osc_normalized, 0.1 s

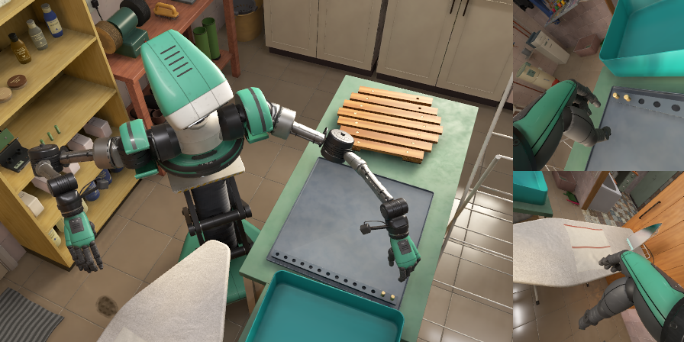R 348 -401 269, 0 0 -100, 100 0 0, 96, tips 15 -12 123, 21 106 124, 4 106 125, -12 107 122, -28 104 102. L 648 448 85, -1 0 -100, -100 1 1, 25, tips 15 -19 124, 15 -75 126, 6 -44 74, -10 -40 66, -22 -39 59. Base. Camera 1183 -121 1449, -61 17 -77, 33 94 -6

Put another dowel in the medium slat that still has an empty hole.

[0.000, 0.000, 0.000, 0.000, 0.000, 0.000, -1.00, 0.000, 0.000, 0.000, 0.000, 0.000, 0.000, 0.000, 0.000, 0.000, 0.000, 0.000, 0.000, 0.000, 0.000, 0.000, 0.000, 0.000, 0.000, 0.000, 0.000, 0.000, 0.48, 0.000, 0.000, 0.000, 0.000, 0.000, 0.000, 0.000, 0.000, 0.000, 0.000, 0.000, 0.000, 0.000, 0.000, 0.000, 0.007, -0.011, -0.005]
